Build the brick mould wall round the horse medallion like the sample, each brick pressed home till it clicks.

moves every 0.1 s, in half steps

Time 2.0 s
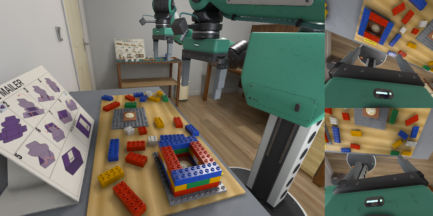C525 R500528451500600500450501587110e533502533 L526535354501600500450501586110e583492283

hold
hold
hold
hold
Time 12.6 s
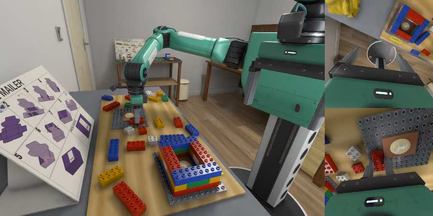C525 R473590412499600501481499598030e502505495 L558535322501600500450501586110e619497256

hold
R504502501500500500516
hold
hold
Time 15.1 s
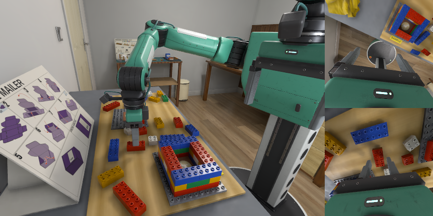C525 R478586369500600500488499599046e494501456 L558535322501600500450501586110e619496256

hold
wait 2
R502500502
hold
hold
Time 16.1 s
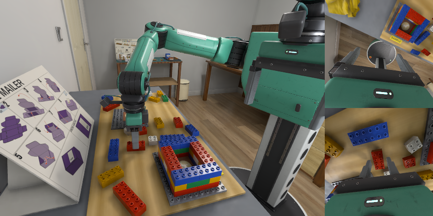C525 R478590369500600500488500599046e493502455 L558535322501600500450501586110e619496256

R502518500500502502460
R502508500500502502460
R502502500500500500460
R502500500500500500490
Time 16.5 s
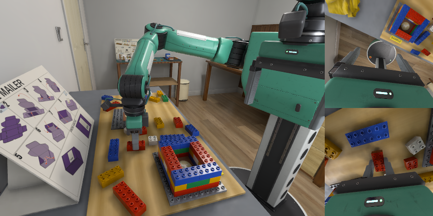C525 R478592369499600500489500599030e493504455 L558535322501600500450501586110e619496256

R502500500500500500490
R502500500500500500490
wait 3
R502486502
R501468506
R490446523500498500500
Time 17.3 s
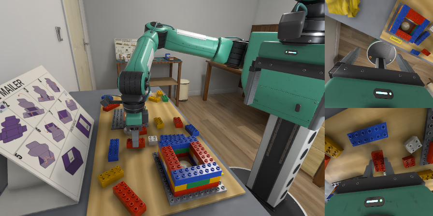C525 R477588370499600500488500599030e493503456 L558535322501600500450501586110e619496256

R477436547500496500500
R465446571500496500500e509480561
R456464585500496500500e512486569
R452478593502496500500
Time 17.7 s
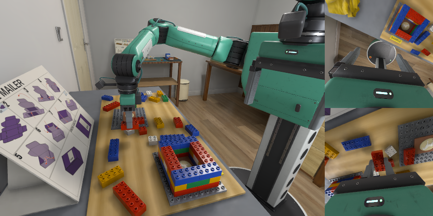C525 R469578385499600500485500599030e495498469 L558535322501600500450501586110e619497256

R450486593502496500500
R450492593502496500500
R455500587500496500500
R465514571500496500500
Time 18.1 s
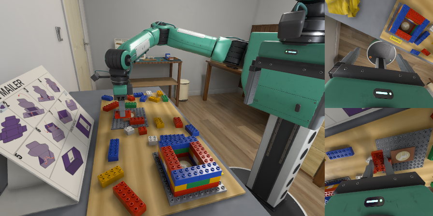C525 R459578404500600500482500598030e498500484 L558535322501600500450501586110e619497256

R476526551e506510523
R487528526502498502500e501508506
R497520508
R502512498
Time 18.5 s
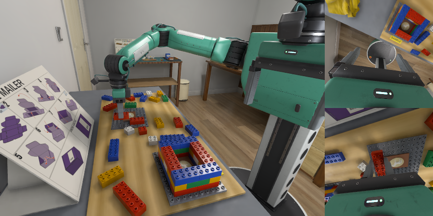C525 R457583409499600501481499598030e499503488 L558535322501600500450501586110e619497256

hold
hold
hold
R504510501
R504520501
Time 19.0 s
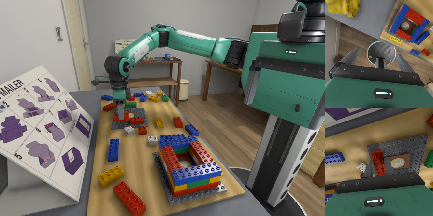C525 R457584409499600501481499598030e499503488 L558535322501600500450501586110e619497256

R506524501
R506520501
R504516501
R502514500
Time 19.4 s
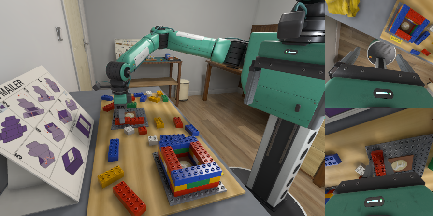C525 R457589409499600501481499598030e499505487 L558535322501600500450501586110e619497256

R502508498
hold
R502508500500500500500
hold
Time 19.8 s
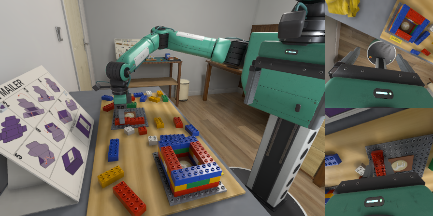C525 R457589409499600500481499598030e498506487 L558535322501600500450501586110e619497256

R504506501
R504500501
R504492501
hold
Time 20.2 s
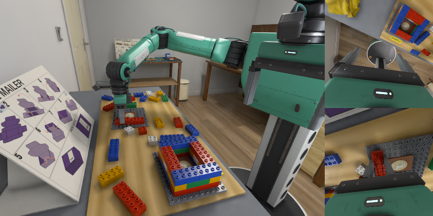C525 R458589409499600501481499598030e498506487 L558535322501600500450501586110e619497256

R504494499
R502504498
R502510498
R502508500
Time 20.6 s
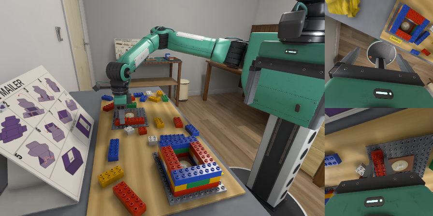C525 R458590408499600501481499598030e498506487 L558535322501600500450501586110e619497256

hold
hold
R502518500
R502532500
R502538500
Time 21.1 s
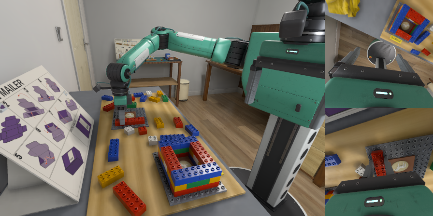C525 R458590408499600500481499598030e498506487 L558535322501600500450501586110e619497256

R502540502e496510491
hold
R502538502
R504522503
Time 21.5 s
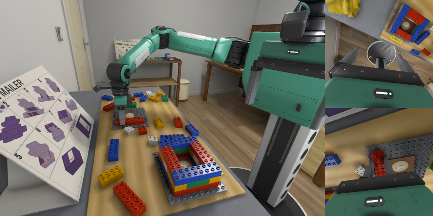C525 R458590408498600500481499598030e498506486 L558535322501600500450501586110e619497256

R504504503
R504502501
R504500501
hold
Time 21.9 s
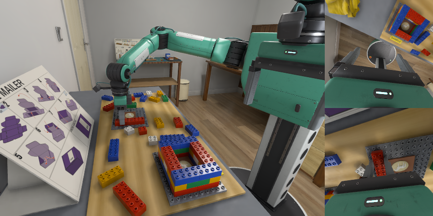C525 R458590408498600500481499598030e498506487 L558535322501600500450501586110e619497256

hold
R504500501500500498516
hold
R502500500
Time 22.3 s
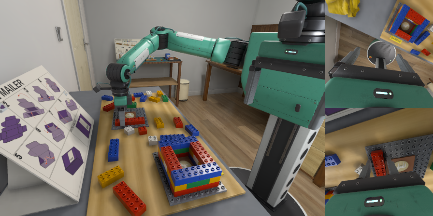C525 R458591408499600501481499598046e498506487 L558535322501600500450501586110e619497256

hold
hold
hold
R502480502
R502462509500504500500
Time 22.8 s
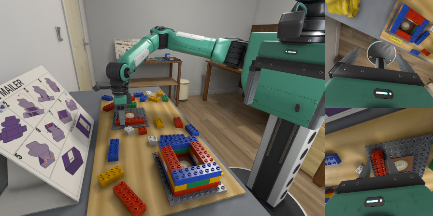C525 R458590409499600501481499598046e498506487 L558535322501600500450501586110e619497256

R499446536500518500500
R498444569500530500500
R496458599500538500500e537492576
R494478613500540500500e542502581
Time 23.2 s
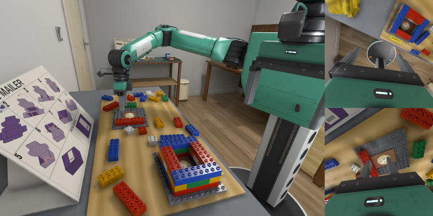C525 R457579425499600500503500600046e504503499 L558535322501600500450501586110e619497256

R493492617500540500500e544512579
R493496617500538500500
R495496615500538500500
R495496615500540500500e549540568
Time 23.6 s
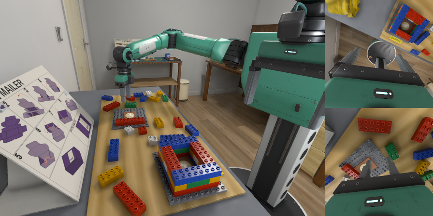C525 R455579449500600500531500595046e515507516 L558535322501600500450501586110e619497256

R493494617502540500500
R493496615502538500500
R494498613500538500500
R494504611500538500500
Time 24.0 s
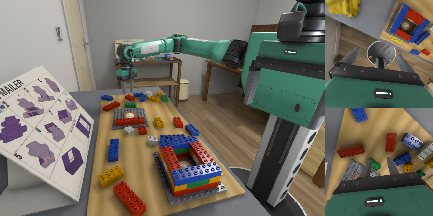C525 R454579474500600499557501582046e526515529 L558535322501600500450501586110e619497256

R497518591502534500500
R498530567502526500500
R500532535502516500500
R500524512
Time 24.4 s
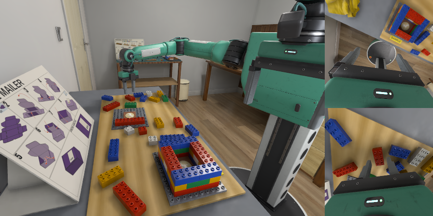C525 R453584485500600500570500572046e532519534 L558535322501600500450501586110e619497256

R502512500500500500500
hold
hold
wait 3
R503496496
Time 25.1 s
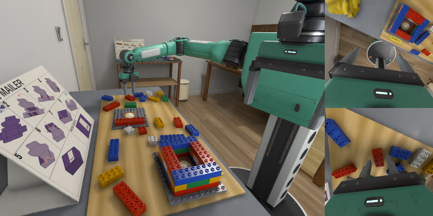C525 R453586486500600500570500572046e532519534 L558535322501600500450501586110e619497256

hold
hold
hold
R502514498
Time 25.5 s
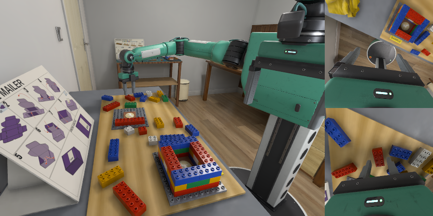C525 R453586485500600500570500572046e532519534 L558535322501600500450501586110e619497256

R504530499
R504532501
R502520500502500500460
R502510500502500500460
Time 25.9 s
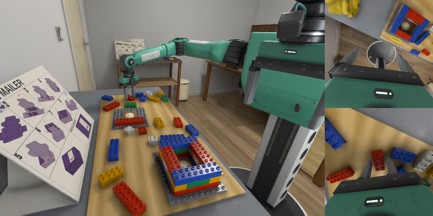C525 R453592485500600501569499572032e531520534 L558535322501600500450501586110e619497256

R502502500500500502460
R502500500500500502490
R502500500500500500490
R502500500500500500490
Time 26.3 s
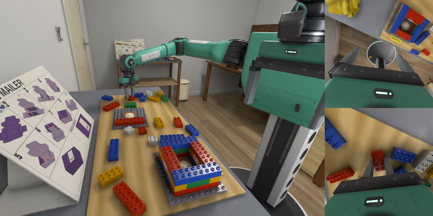C525 R453592485500600501569500572030e531520533 L558535322501600500450501586110e619497256

hold
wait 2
R504484501
R505466497500498500500
R507450483500484500500
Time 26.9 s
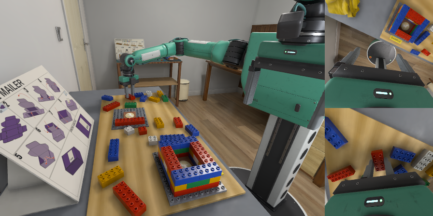C525 R453589485500600500569500572030e531520534 L558535322501600500450501586110e619497256

R514446466500470500500
R519456451502462500500
R523470441500460500500
R524482435500460500500e479480480
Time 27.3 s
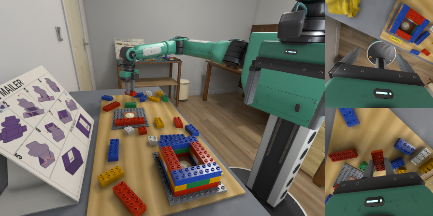C525 R456581477499600501552499585030e530518533 L558535322501600500450501586110e619497256

R526490434500462500500
R527492432500462500500
R526496434500460500500
R524498433500460500500
